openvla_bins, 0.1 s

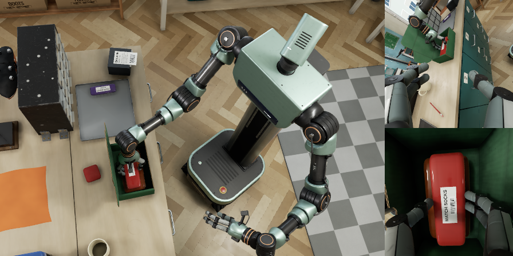R -279 189 1638, -6 58 81, -97 17 -19, 58, tips 0 -38 145, 12 37 146, -12 37 146. L 87 347 1419, -75 -33 58, 57 12 81, 75, tips 0 47 145, 12 -45 147, -12 -45 147. Base. Camera 1652, 11 -39 -91

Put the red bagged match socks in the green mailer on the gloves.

128 129 130 128 128 128 87 128 128 128 128 128 128 128 128 128 128 128 128 128 128 128 152 128 128 128 128 128 128 128 128 128 128 128 128
